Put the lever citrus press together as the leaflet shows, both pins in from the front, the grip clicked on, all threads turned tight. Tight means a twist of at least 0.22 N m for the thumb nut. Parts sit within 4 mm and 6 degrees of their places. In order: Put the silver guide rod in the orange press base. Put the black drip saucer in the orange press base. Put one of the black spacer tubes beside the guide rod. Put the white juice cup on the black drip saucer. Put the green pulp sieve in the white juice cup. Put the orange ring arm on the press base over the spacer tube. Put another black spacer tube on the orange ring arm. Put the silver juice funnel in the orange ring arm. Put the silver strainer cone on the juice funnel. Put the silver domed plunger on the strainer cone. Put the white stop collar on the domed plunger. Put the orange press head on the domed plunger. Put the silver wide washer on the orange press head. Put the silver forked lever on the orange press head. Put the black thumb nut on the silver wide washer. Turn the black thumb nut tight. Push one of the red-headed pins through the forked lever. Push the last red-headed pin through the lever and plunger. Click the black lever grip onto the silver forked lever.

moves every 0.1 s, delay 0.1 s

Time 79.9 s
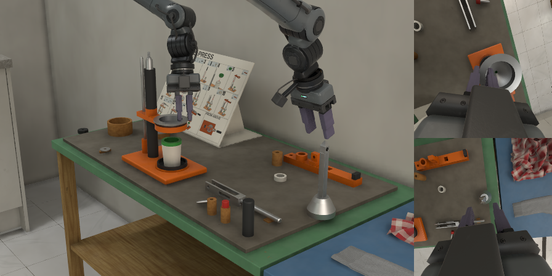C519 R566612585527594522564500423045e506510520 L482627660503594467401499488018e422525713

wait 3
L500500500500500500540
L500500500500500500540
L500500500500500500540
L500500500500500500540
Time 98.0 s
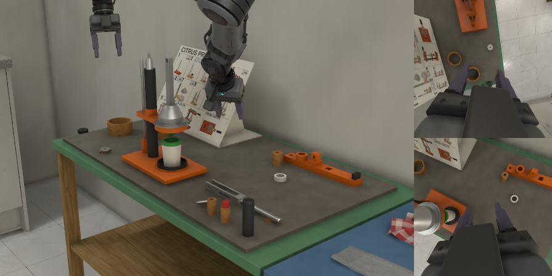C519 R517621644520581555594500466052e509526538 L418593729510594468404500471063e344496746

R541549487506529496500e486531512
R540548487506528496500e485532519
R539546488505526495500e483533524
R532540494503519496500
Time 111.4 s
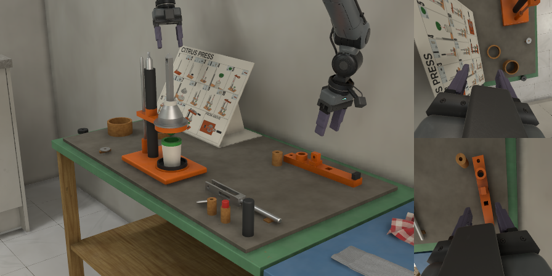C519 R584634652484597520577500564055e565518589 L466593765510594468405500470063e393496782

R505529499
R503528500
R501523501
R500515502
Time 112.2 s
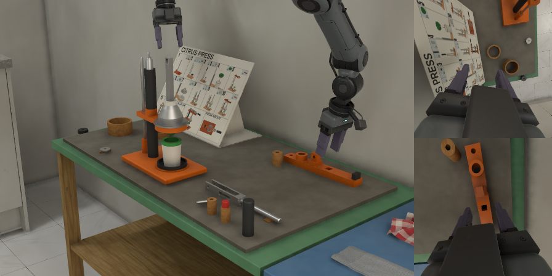C519 R585650652484597520577500564055e561529598 L466593765510594468405500470063e393496782

hold
hold
R500500500
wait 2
R499506501
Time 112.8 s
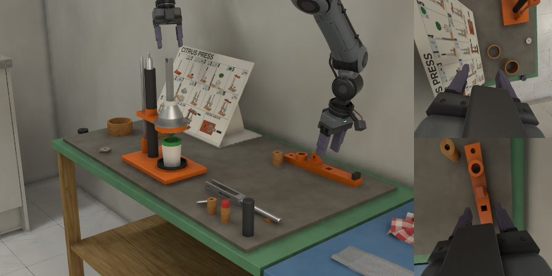C519 R585650653484597520577500564055e561529599 L466593765510594468405500470063e393496782

R497512502
R495519504
R496523505
R496523505
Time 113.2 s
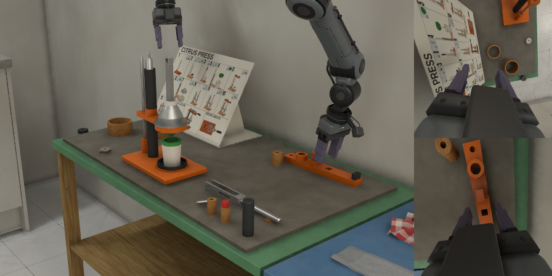C519 R584657654483597520577500564055e559533602 L466593765510594468405500470063e393496782

R496520504
R498515503
R498510502
R500505502
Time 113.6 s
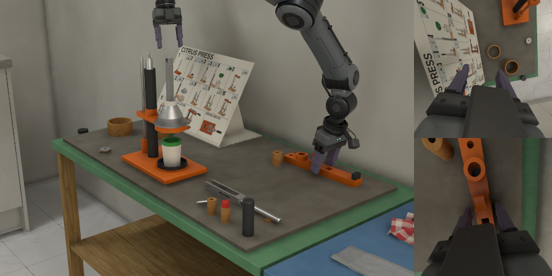C519 R582664656483596520577500564055e555539610 L466593765510594468405500470063e393496782

R500502500
hold
hold
R500500500500500500460
R500500500500500500460
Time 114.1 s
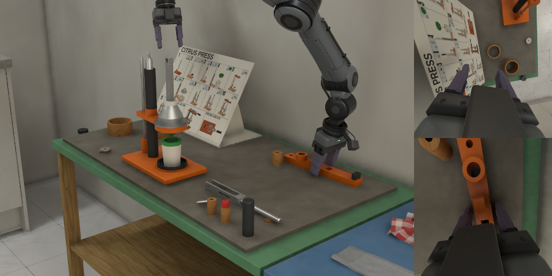C519 R582665656484597520577500564055e554541611 L466593765510594468405500470063e393496782

R500500500500500500460
R500500500500500500460
R500500500500500500462
hold
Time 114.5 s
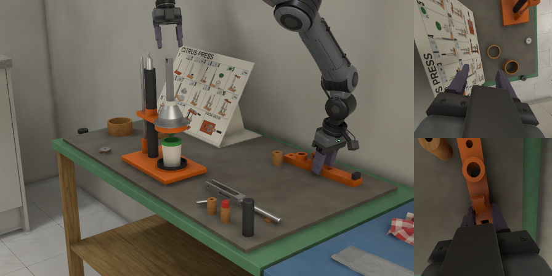C519 R582665656484597520577500564038e554541611 L466593765510594468405500470063e393496782

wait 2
R500499500
R500495500
R500489500
R502477501
R503466500
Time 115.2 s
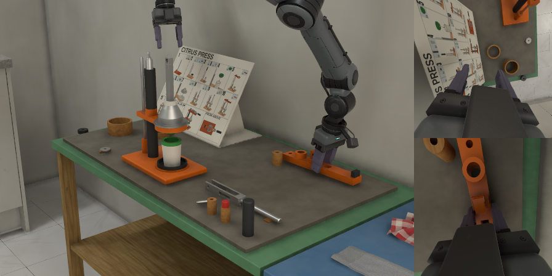C519 R581663656484597520577500564038e555539609 L466593765510594468405500470063e393496782

R502462500e517473477
R501465500e514476481
R500474501e509484487
R500484500e505491492
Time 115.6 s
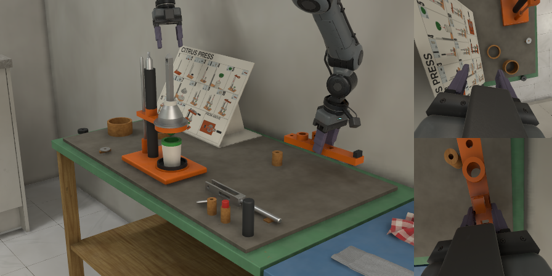C519 R582648656484597520577499564038e562528599 L466593765510594468405500470063e393496782

R500492500e503496497
hold
hold
hold
B497500500
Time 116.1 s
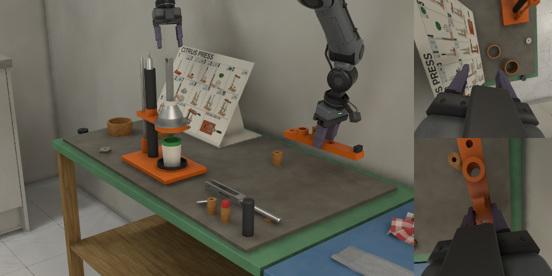C519 R582645656484597520577500564038e563526597 L466593765510594468405500470063e393496782

B489500500
B477500500
B465500500
B456500500
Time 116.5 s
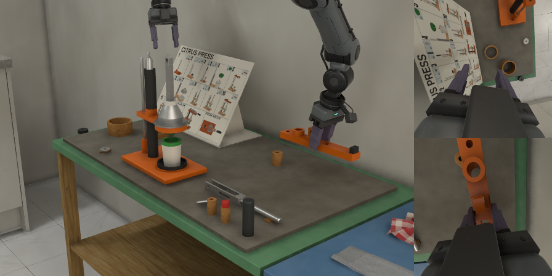C519 R577645652484597520577500564038e559526594 L461593761510594468404500470063e389496779

B448500500
B442500500
B438499500
B436499500
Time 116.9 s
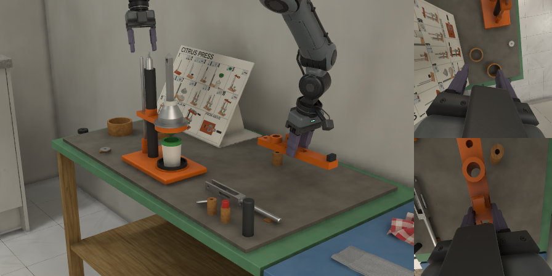C519 R557645637484597520577500564038e541526580 L442593747510594468404500470063e371496766

B437500500
B440500500
B445500500
B453500500
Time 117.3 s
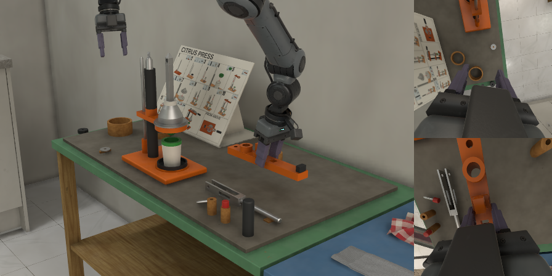C519 R535645620484597520577500564038e519526563 L420593730510594468405500470063e349496749

B462500500
B473500500
B484500500
hold
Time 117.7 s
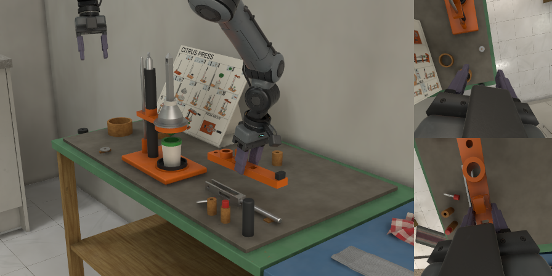C519 R523646610484597520577500564038e505526552 L407593720510594468405500470063e335496738

hold
R502491504 L502504499500496500487 B500500500
R500483507 L501511496500490500500
R498471513 L501521491500483500500
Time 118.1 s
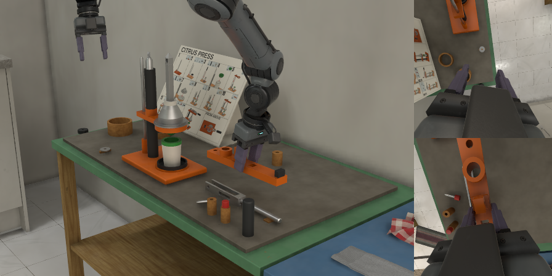C519 R523643612484597520577499564038e504525551 L408595720512594469406500466063e333496737

R499459520 L504528489500476500500
R500449526 L505532488500471499500
R499446528 L504534488500468499500
R496444529 L502536488500467500500
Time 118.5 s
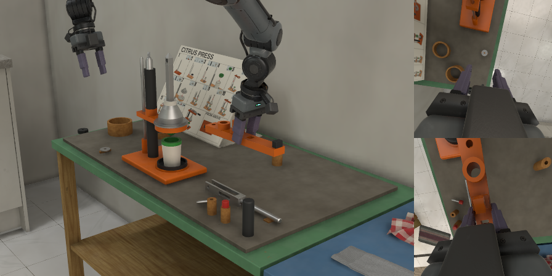C519 R522625621484597520577499564038e507518550 L409608715523594475426500433050e331501736

R494444530500501500500e507475509 L503536487500468500500
R490445530e506475510 L503536487501468499500
R484447531e505479513 L503536488501468499500e509520498
R476451531500500501500e503482514 L502536488500467499500
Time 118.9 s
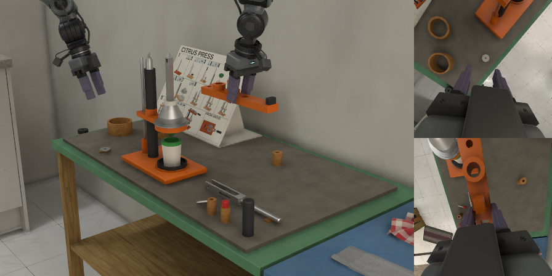C519 R518601634485597520578499563038e509507553 L410624709532594489467500406050e331509734

R470453531e502483516 L503536488500467499500
R464459529e501486518 L502537488500469500500
R458464529500501500500e500489521 L503537489501472500500
R453469528e499486524 L505534494501480500500
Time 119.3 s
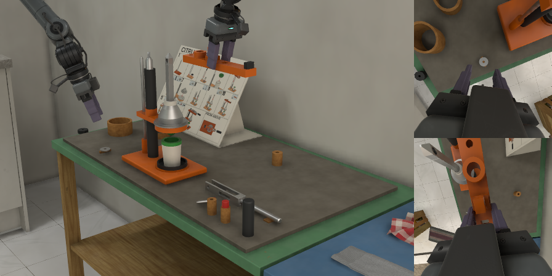C519 R504582647485597520578500562038e510500560 L411640704534594505515500401050e338521732

R450473526e498482528 L506529498500489500500
R449476525501500501500e497484529 L506520501
R449479524501501501500e495480530 L504512501500499500500
R456484520e493482530 L502507501e504502499
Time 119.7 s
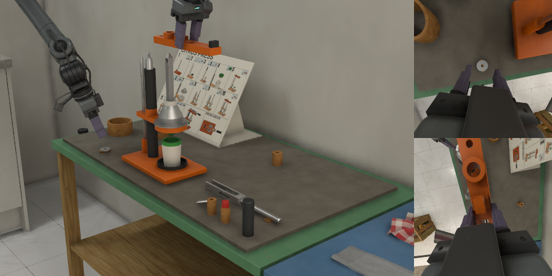C519 R481571659485597521579499561038e509494572 L413651703532594510529500404050e345531729

R466491516e493492525 L502504501e501504499
R479501509e495502516 Le499502500
R491506505e497503507 L500501500
R498506501e499504503 Le501500500
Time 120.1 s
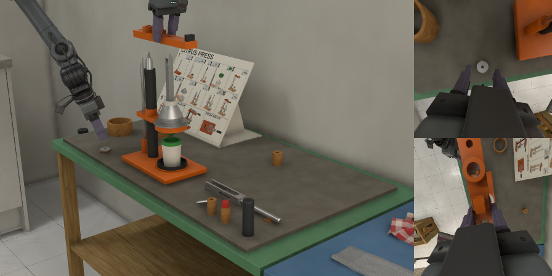C519 R468570665485597521580499561038e507490583 L414653703532594510530500405050e346533728

R500503500
R501501501
R501500501
R500499500
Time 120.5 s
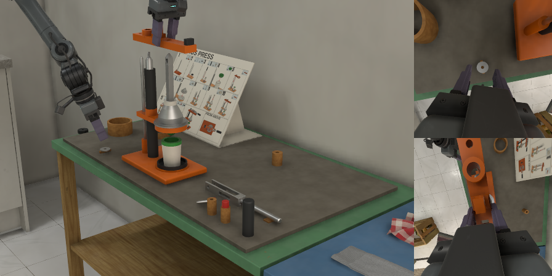C519 R468572665485597521580500561038e506491584 L414653703532594510530500404050e346533728

hold
hold
hold
R500503500
R500507499
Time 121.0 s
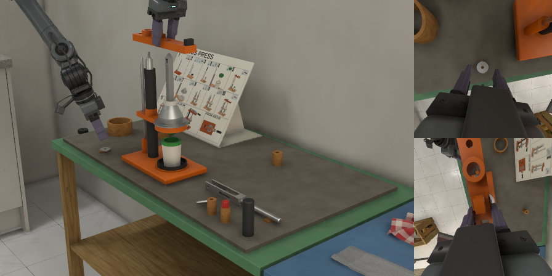C519 R468572665485597521580499561038e506492584 L414653703532594510530500404050e346533728

R500509498
R501508499
R501508500
R500508500
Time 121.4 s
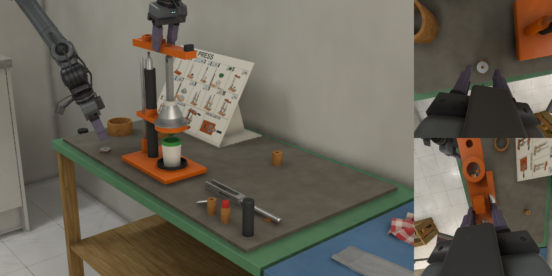C519 R468576664484596521580500561038e506494583 L414653703532594510530500404050e346533728

R500508500
R500508500
R500508500
R500508500 L501501500
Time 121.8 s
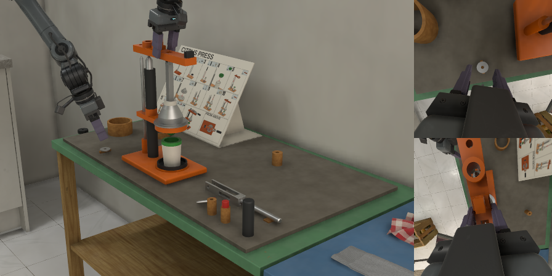C519 R468580664484596521579500561038e506497584 L414653703532594510530500404050e346533728

R501508500 L503506500
R501508500 L505512501
R500508500 L506517502
R500509500500500499500 L507520502
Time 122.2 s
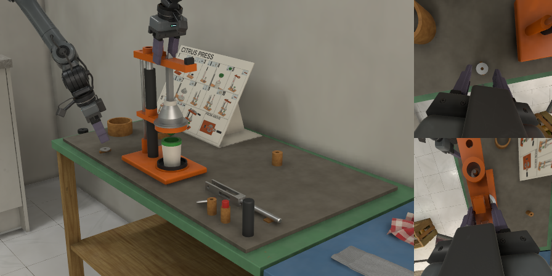C519 R468585664484596521579499561038e506499584 L415656703532594510530500404050e348534727

R501510500 L506517502
R501510500 L505511501
R500508500 L503505501
R500504500
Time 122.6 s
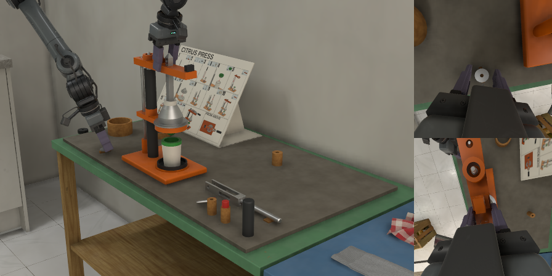C519 R468590664485597521579499561038e505502584 L417663704532594510530500404050e352539724

R501501500
hold
hold
R500501500500501500511 L500500500500500500460
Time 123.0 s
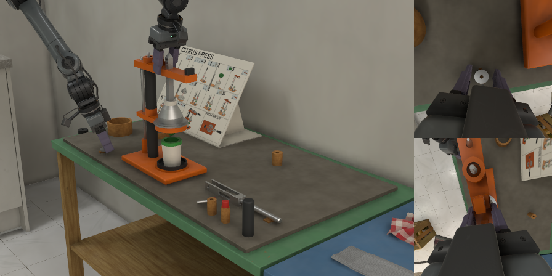C519 R468591664485596522579499561038e505503584 L418664704532594510530500404050e352539724

Re500496502 L500500500500500500460
R501501500499500499500 L500500500500500500460
R501500500 L500500501
L500500501500500500463
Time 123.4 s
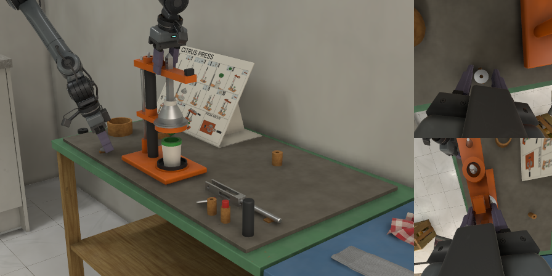C519 R468592664484596522579499561039e506502584 L418664704532594510530500404037e352540724

hold
R500499500 L500499500
R501493499 L500494500
R502485496 L501485499500501500500
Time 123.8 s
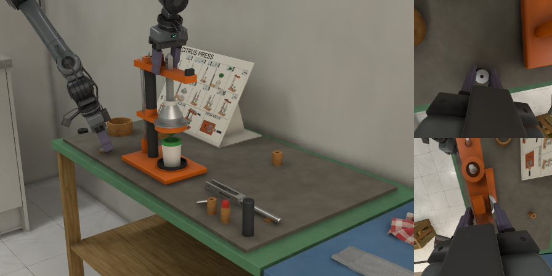C519 R468591664485597521580499561049e505502585 L418664704532594510530500404030e352540724

R506472491 L503473495500505500500e495483510
R512463485 L507462490500509500500e495478513
R524474472 L511454483500514500500e496476513
R534492460 L514449477500519500500e499475513
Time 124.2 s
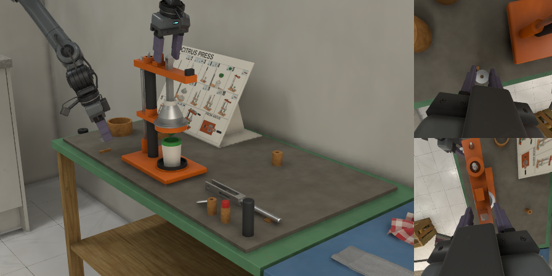C519 R471580660485597522580499561049e508495579 L419652702533594508523500403030e350533728

R539503453 L515448474500521500500e503476511
R540508453 L515448474499522500500e506478509
R539514454 L515447474499522501500e510478509
R538520455 L515447474500522501500e515479508
